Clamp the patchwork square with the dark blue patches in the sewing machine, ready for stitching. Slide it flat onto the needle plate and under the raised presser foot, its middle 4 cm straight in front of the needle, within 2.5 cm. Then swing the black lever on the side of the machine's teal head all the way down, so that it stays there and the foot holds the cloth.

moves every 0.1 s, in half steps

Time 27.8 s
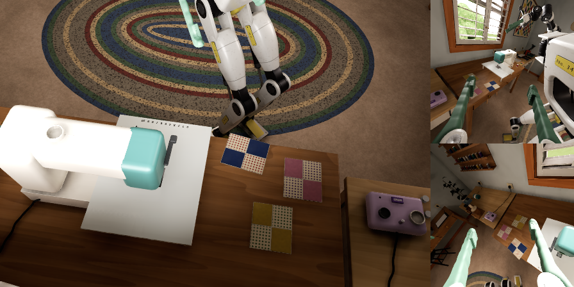C559 R512608378557563447420528447124e411585463 L633633443413526458454491588124e708652540

hold
R509508494499498502500
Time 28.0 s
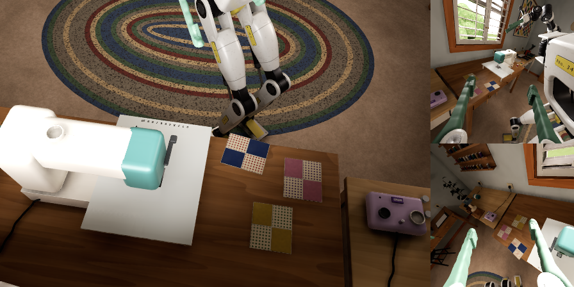C559 R512608378557563447420528447124e411585463 L633633443413526458454491588124e708652540

R522522481501494503495
R537542465499488504500
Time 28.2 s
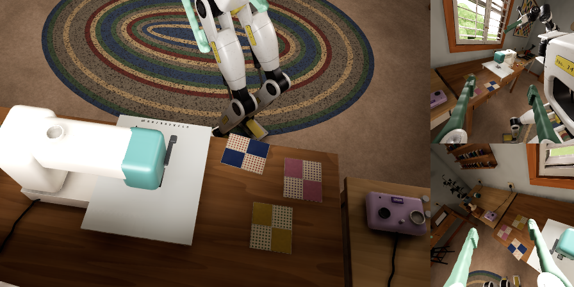C559 R515611376558564449421527445119e411584460 L633633444413526458454491588124e708652540

R549560453497482508496
R558576452496478509500
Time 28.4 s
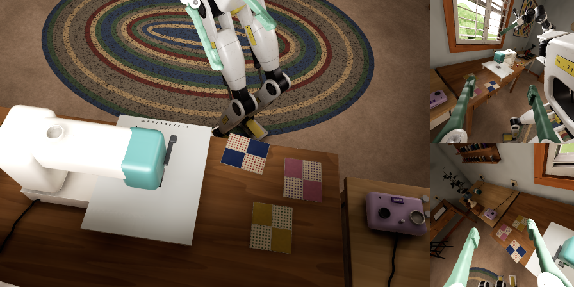C559 R521618371559565453425524438115e412584450 L633633443413526458454491588124e708652540

R559584457496478509497
R553590466496478509500
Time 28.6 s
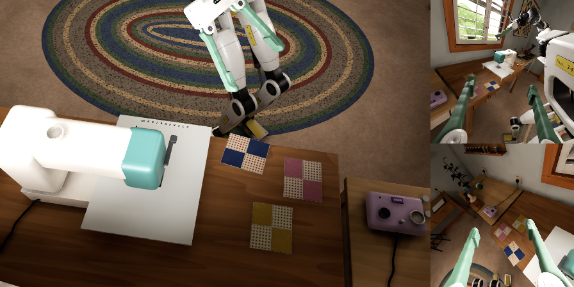C559 R526625367561566456428522434112e414585439 L633633443413526458454491588124e708652540

R549594472496478509496
R545600479496478509500
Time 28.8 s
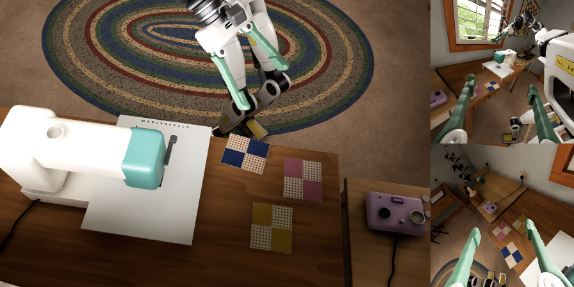C559 R533638364562569462435518426108e417588429 L633633443413526458454491588124e708652540

R540604486496478509497
R535606494496478509500
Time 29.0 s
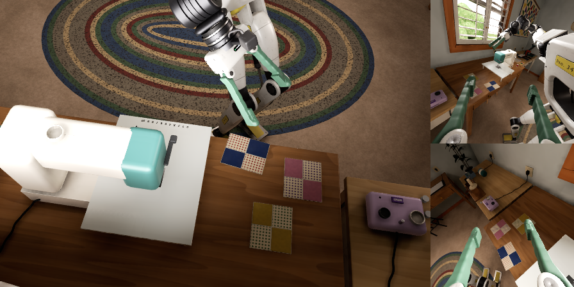C559 R537649362563570466441514421105e419592420 L633633443413526458454491588124e708652540

R531608501496478509500
R526608507496480509500
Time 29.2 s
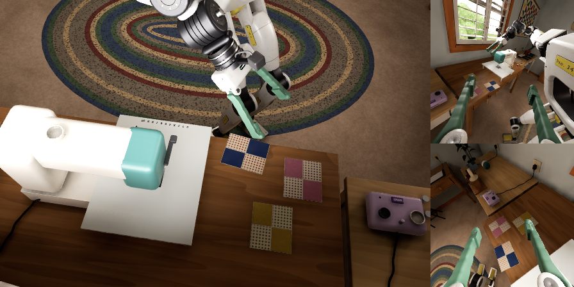C559 R540661363563572471447511416105e421597414 L633633443413526458454491588124e708652540

R523608513496482509495
R520608518499482509500
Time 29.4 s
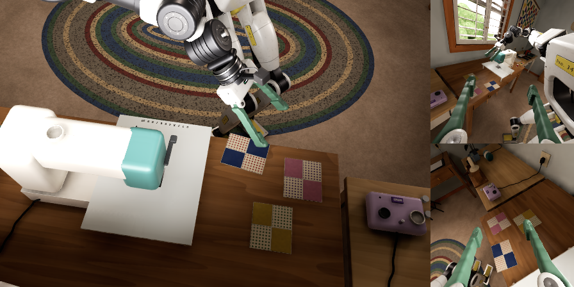C559 R542673364562574474453509412100e423601409 L633633443413526458454491588124e708652540

R517608521499480509500
R512610525497482508500
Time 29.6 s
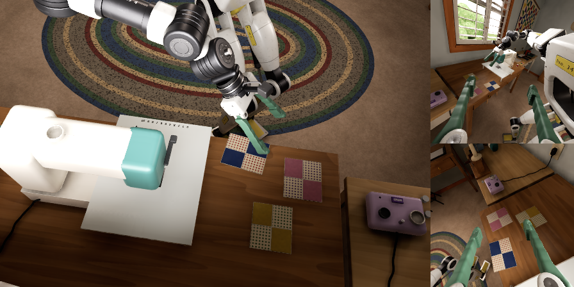C559 R544684367562576478459507409100e426607404 L633633443413526458454491588124e708652540

R510610528497482508496
R508608532497482508500
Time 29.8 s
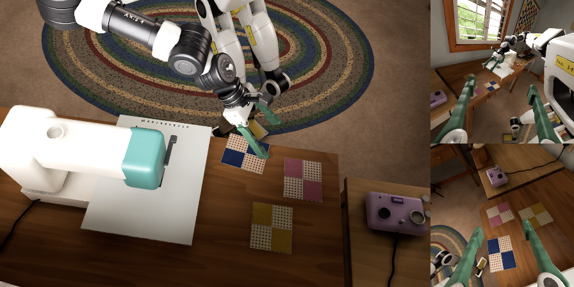C559 R545696370561577482466505406096e428612401 L633633443413526458454491588124e708652540

R507606533497484508500
R503606535497484508500
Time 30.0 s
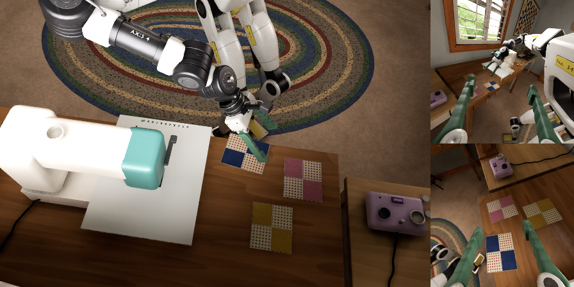C559 R546708373560579485471503404096e429618399 L633633443413526458454491588124e708652540

R502606537497484508496
R502602537497486508500
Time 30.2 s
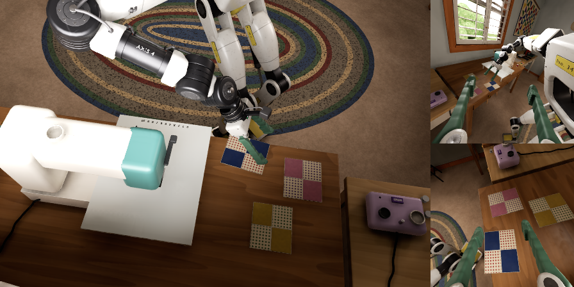C559 R546719377558580488477502403092e431624397 L633633443413526458454491588124e708652540

R502598537498486506500
R499582531498488506500
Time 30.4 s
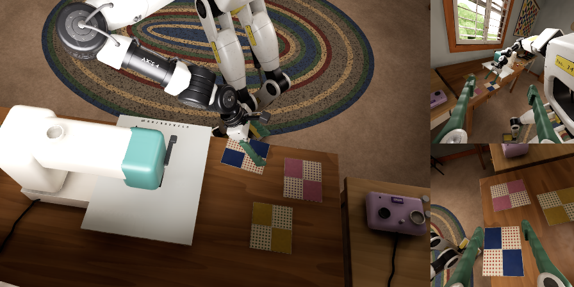C559 R546730381557582490482501402092e433631396 L633633443413526458454491588124e708652540

R499562523499490504500
R500534514
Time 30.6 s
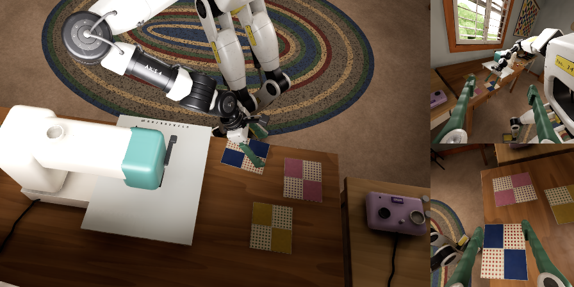C559 R546735383556582492485500401092e435636396 L633633443413526458454491588124e708652540

hold
R500502500
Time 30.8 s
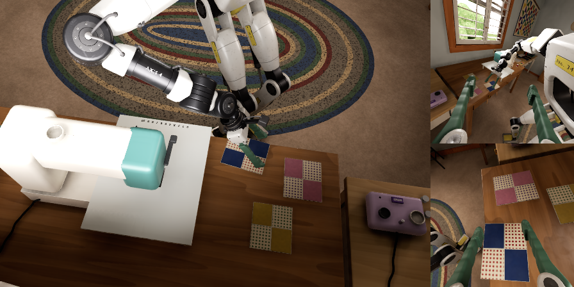C559 R546736384556582492485500401092e435637396 L633633443413526458454491588124e708652540

R500500500
hold
R507510497
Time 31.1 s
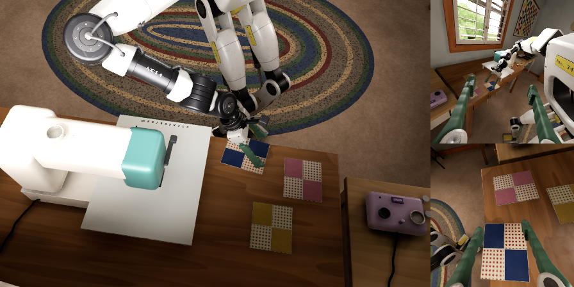C559 R546736384556582492485500401092e435637396 L633633443413526458454491588124e708652540

R518526495
R518534495
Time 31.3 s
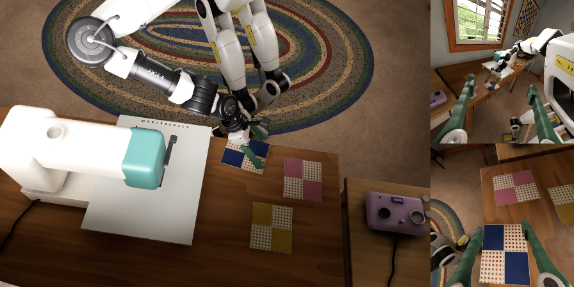C559 R548738383556582492485500401092e436640396 L633633444413526458454491588124e708652540

R511532498e516524494
R504528498
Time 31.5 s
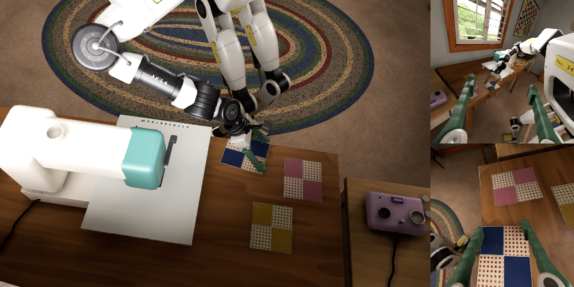C559 R549742383556582492485501401092e438643395 L633633443413526458454491588124e708652540

R501524498
R497524498499508502500
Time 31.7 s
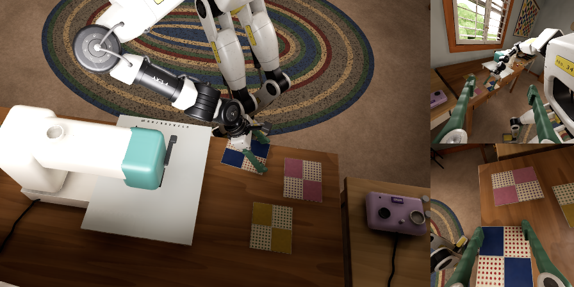C559 R549743383557582492485500401092e438643395 L633633444413526458454491588124e708652540

R495524497501518503500
R493524493501528503500
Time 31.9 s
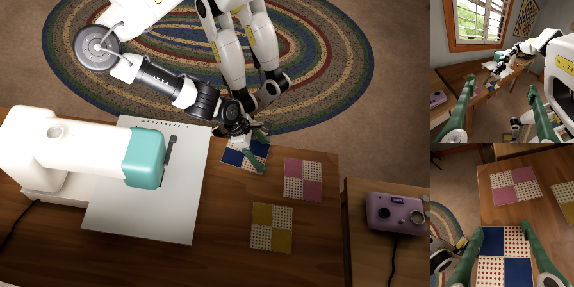C559 R549743383556582489481500402092e438644395 L633633444413526458454491588124e708652540

R488524492501536503500
R485524490501542503500
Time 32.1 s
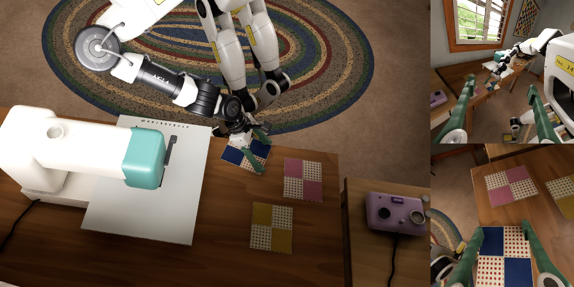C559 R549743382555582483471500404092e438644396 L633633444413526458454491588124e708652540

R483524489501544503500
R483524489501544503500
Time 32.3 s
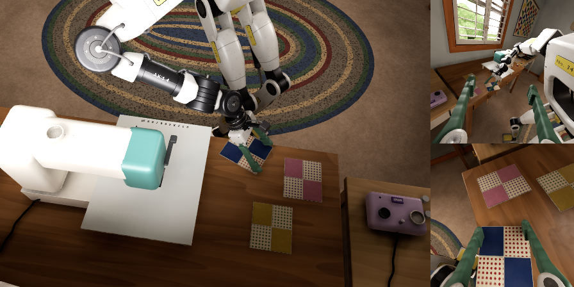C559 R548743382552582476458500409092e438645396 L633633444413526458454491588124e708652540

R483524489501544503500
R483524489502544501500
